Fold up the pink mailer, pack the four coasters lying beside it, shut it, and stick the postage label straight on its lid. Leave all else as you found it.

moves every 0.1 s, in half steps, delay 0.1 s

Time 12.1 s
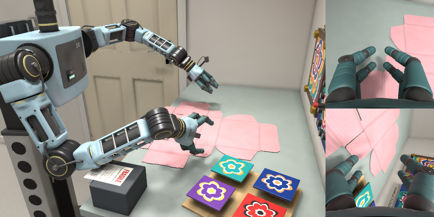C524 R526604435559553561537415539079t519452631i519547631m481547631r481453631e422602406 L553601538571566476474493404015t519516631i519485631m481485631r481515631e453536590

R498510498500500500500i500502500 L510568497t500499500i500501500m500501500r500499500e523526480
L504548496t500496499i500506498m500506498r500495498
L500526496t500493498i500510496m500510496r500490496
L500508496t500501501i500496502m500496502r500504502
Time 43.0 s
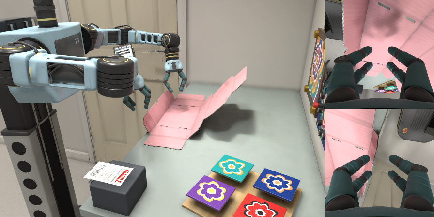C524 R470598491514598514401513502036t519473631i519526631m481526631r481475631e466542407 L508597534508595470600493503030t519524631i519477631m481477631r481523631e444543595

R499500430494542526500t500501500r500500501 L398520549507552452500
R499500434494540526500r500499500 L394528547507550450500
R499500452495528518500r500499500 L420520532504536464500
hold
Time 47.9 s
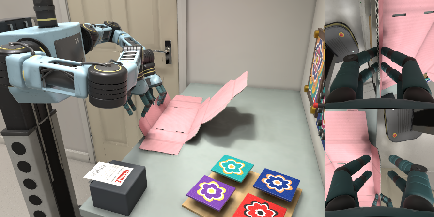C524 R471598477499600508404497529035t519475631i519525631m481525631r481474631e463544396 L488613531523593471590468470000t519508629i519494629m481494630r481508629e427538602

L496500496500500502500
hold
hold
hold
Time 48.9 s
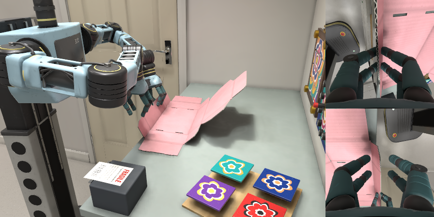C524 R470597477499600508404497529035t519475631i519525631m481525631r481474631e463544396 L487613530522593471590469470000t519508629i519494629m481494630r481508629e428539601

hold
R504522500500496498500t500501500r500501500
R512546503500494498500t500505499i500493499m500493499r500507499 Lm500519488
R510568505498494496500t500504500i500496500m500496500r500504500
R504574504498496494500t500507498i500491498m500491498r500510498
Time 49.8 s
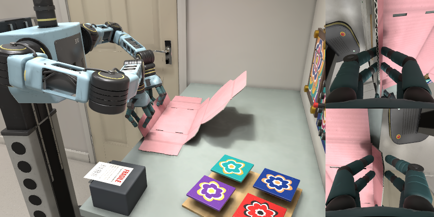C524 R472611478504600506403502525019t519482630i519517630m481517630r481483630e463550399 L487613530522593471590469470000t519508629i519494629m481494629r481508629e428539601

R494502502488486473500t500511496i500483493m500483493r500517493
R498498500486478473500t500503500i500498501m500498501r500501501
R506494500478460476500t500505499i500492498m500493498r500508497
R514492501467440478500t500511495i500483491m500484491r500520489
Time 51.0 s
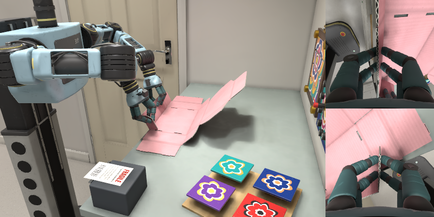C524 R480610481541590487433520429000t519492628i519507628m481505627r481491628e467535416 L487613530522593471590469469000t519508629i519494629m481494630r481507629e429539601

R518494523458414503500i500494496m500498499
R512498525460412503500i500493496
R508500529462412503500t500502499i500491495m500495498r500512495
R504502530462412503500t500504498i500488494m500493497r500514493
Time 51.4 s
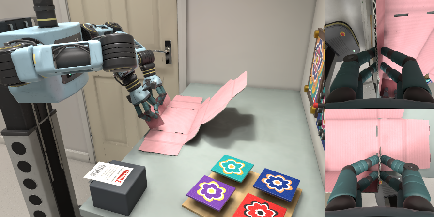C524 R484609485547587487476498403000t519492628i519508628m481506627r481490629e467530423 L487613530522593471590469470000t519508629i519494629m481494630r481507629e429539601

R504502530462412503500r500515493 Lt500491496i500519489m500521487
R502502530464416503500i500488494
R501502520476438502500m500493497r500514493
R497502512r500515492
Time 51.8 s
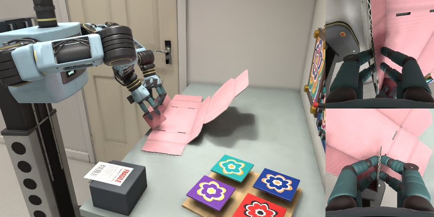C524 R485609491550586492525476406000t519493627i519507627m481505627r481490629e466527427 L487614530522593471590469470000t519508629i519494629m481493630r481507629e429539601

Ri500490495m500495497
R496502500498494500500t500504499m500495498 Li500520488r500483491
hold
hold
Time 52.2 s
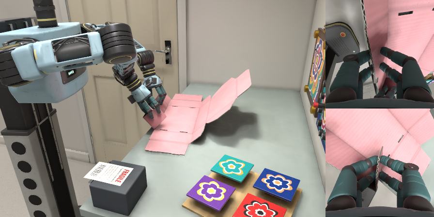C524 R485609492550586495538472412000t518492627i519507627m481504626r481490629e466526428 L487614530522593471590469470000t519507629i519494630m481492630r481506629e429539601

R495500490512534499500t500502499i500495498m500498499r500508496
R495498480528570500500t500500499i500499500m500499500r500501500e503514492
R496498470538596499500t500498500i500502500m500502500r500498500 Lt500492497m500524485
R498496468542604499500t500500499i500500499m500500499r500499500
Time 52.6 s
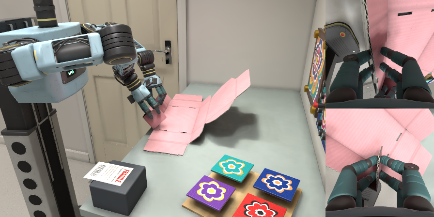C524 R485609491549587493525478406000t519491628i519507627m481505627r481490629e466527427 L487613530522593471590469470000t519508629i519494630m481493630r481506629e429539601

R496498472536594501500t500498500i500502500m500501500r500497500
R494498476528580502500t500499500i500501500m500499499r500499500
R491500481518566503500t500497500i500503500m500501499r500496500
R491500483514556503500t500495501i500505501m500505500r500494500
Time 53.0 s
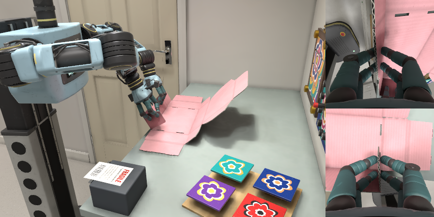C524 R484609486543589486471499404004t519489628i519509627m481508628r481488630e467530423 L487613530522593471590469470000t519508629i519494629m481493630r481507629e429539601

R491500485510550505500t500491502i500508502m500510502r500493501
R491500485510546505500t500491502i500510503m500514503r500493501
R491498485510544505500t500494502i500509503m500511503r500494501
R487492489510542505500t500495502i500508502m500508502r500494501
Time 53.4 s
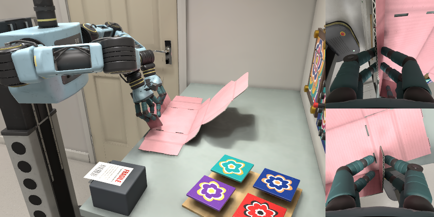C524 R483609484535591480443504418019t519481629i519516629m481517629r481481630e467533422 L487613530522593470590469470000t519508629i519494629m481494630r481507629e428539601

R471468510506530502500
R456440529506518502500t500496500i500505500m500504500r500496500
R467428520514518503500t500497500i500504500m500503500r500497500
R493428491528528506500t500496500i500504500m500503500r500497500
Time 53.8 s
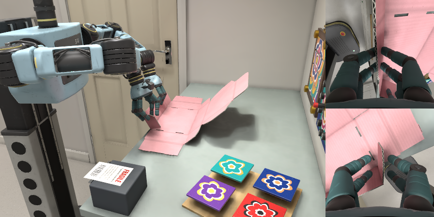C524 R479605484529593478428506431032t519476631i519524631m481524631r481476631e467533423 L487613530522593470590469470000t519508629i519494629m481494630r481507629e428539601

R534440446545544511500
R564450412561558516500t500497500i500503500m500503500r500497500
R584460392569566517500
R590466388571570517500t500498500i500503500m500503500r500497500
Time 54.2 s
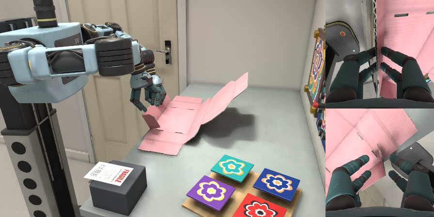C524 R482594480521598494415515450039t519472631i519527631m481527631r481473631e466531407 L487613530522593470590469470000t519508629i519494629m481494630r481507629e429539601

R593478398565574519500
R596496414555580520500
R599522437543584523500
R604544453532588526500
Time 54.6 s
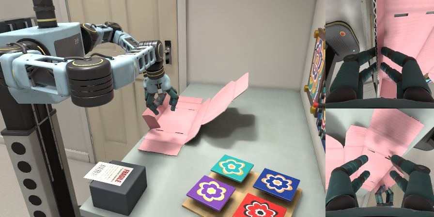C524 R497590464514596525401515497044t519470631i519530631m481530631r481470631e457538381 L487613529522593470590469470000t519508629i519494629m481494630r481507629e428539602

R605558467526592530500
R600560475520588529500
R569544485513564521500
R535524492
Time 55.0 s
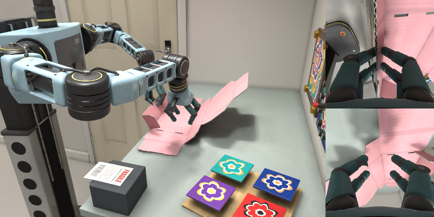C524 R515598457513593534412495547044t519470631i519530631m481530631r481470631e456545382 L487613530522593470590469470000t519508629i519494629m481494630r481507629e428539601

hold
hold
R498500500
hold
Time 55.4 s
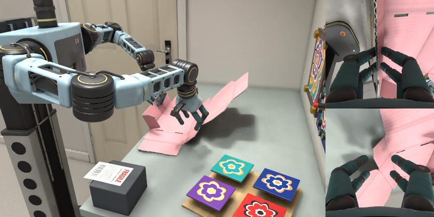C524 R520601456514593535420490560044t519470631i519530631m481530631r481470631e457546384 L487613530522593470590469470000t519508629i519494629m481494630r481507629e428539602

R500512504500500500500t500501500i500499500m500499500r500501500
R503532510500502500500
R505552516t500502500i500497500m500497500r500503500
R507564521500504500500t500506499i500491499m500491499r500509499
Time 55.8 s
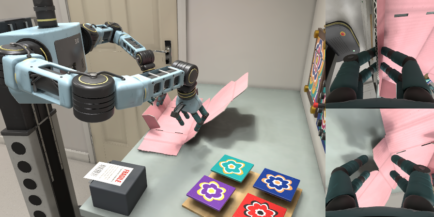C524 R520603457514593534420490560043t519471631i519530631m481529631r481471631e458547385 L487613530522593470590469470000t519508629i519494629m481494630r481507629e428539601

R505564520t500503500i500497500m500497500r500504500
R503554516t500509498i500487497m500488497r500513497
R499536512500500498500t500502500i500497500m500497500r500503500
R495518508t500510497i500485496m500485496r500514496
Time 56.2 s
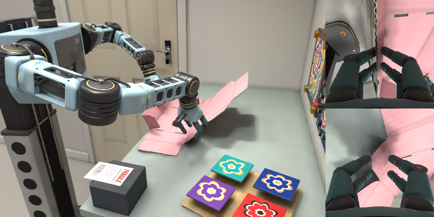C524 R521613461514593534421490561031t519476631i519523630m481523630r481477630e459552389 L487613530522593470590469470000t519508629i519494629m481494630r481507629e428539601

R492504503500498496500t500515495i500478492m500478492r500522491
R490496501502498494500t500523490i500468483m500468483r500533482
R488492501500502496500t500513495i500480490m500481490r500521489
R486492501498510498500t500512495i500481489m500479488r500522487e500488494
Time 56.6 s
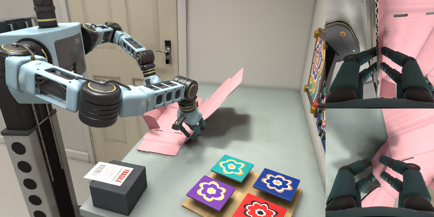C524 R521615462516593535421491560002t519489627i519507626m481508626r481491627e459553389 L487613530522593470590469470000t519508629i519494629m481494630r481507629e428539601

R481490507492526501500t500512494i500479487m500477486r500523485
R471486512484546505500
R465484520483562511500r500523485
R462484525491572517500i500481488
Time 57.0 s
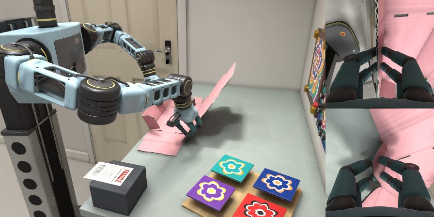C524 R518614463519594529429493570000t518490626i519505625m481507626r481492626e459550389 L487613530522593471590469469000t519508629i519495629m481494630r481507629e428538601

R464486530501574520500
R466490532508576523500r500522486
R472494532512576523500m500477485r500521487
R480496533514576525500
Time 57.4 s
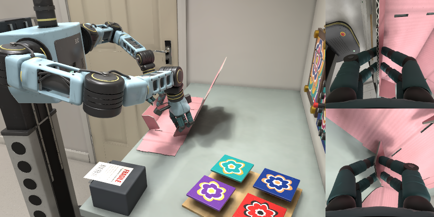C524 R512611467519596519464489593000t518491626i519505625m481507626r481494625e461549393 L487613530522593471590469469000t519508629i519495629m481494630r481507629e428538601

R486500533516576527500
R488502533516576527500
R490502531516570525500t500510495i500481487m500476484r500518490
R492502534515556519500e488568533
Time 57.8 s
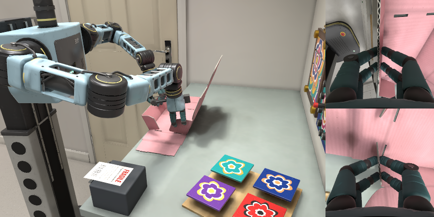C524 R510610473513597520509479597000t518492625i519505626m481508626r481495624e462551397 L487613530522593471590469469000t519508629i519495629m481494630r481507629e428538601

R494504526513546515500i500480486r500517491e464626550
R497506520511540513500e445652568
R501508518513546513500t500510496e427654599
R504508522515558513500m500475483r500516492e412638636
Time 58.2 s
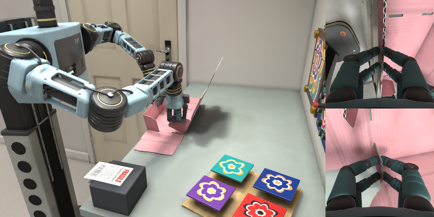C524 R510610478512597523539474589000t518492625i519505626m481508626r481495624e458566404 L487613530521593471590470470000t519508629i519495629m481496629r481509630e428538602

R503510514509544515500t500508497i500481487m500477485r500514494e429592631
R502508498491500513500t500507498i500482488m500479487r500512496e480522579 Lm500519488r500479489
R501504484477456512500t500502500i500488493m500485492r500504501e528464524
R504500474469428510500t501499501i500493496m500490495r500498504e554434496
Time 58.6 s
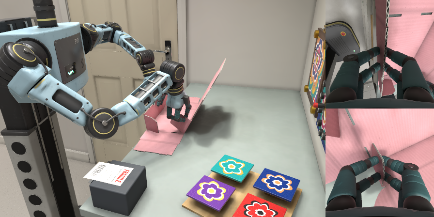C524 R511610480511596524559474577000t518492626i519506627m481508627r481496623e448582422 L487613530521593471590470470000t519508629i519495629m481496628r481509630e428538601

R508500468469424508500t500499500i500496498m500495498r500500501e553432490
R510500469476428504500t500501499i500499500m500501500r500503497e541444489
R508498470484438499500t500500499i500502501m500504501r500502497e527460484
R506498472490444495500t500498500i500504501m500505501r500501498
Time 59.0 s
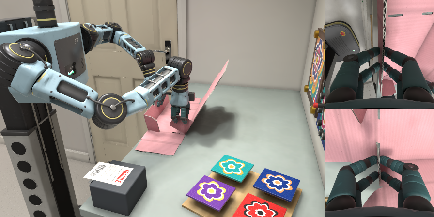C524 R512610476500600509524491597000t518490627i519506626m481507626r481491627e456572421 L487613530522593471590470470000t519508630i519495629m481496629r481509630e429539601

R506498472494450494500t500499500i500502500m500502500r500501498
R508496472499454492500t500497500i500503500m500503500r500500499 Lr500478488
R513476481498464494500t500491502i500512502m500510502r500490502
R523440490500478496500t500489503i500514503m500512503r500483505e524456496
